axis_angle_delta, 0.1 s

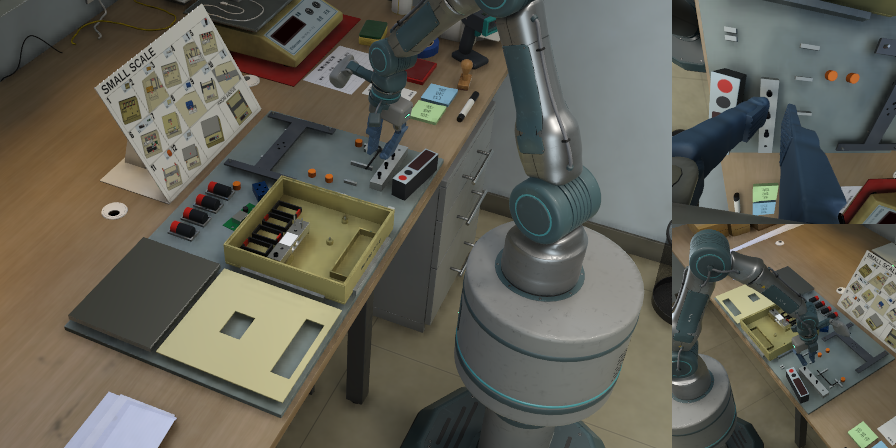R 468 -176 103, 12 -1 -99, 98 -15 12, 20. Base. Camera -149 1273 1259, 33 -67 -66, -89 -45 1

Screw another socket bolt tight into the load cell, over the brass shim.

position: -0.7 -5.1 -0.4; rotation: -0.09 -0.13 0.99 6.6
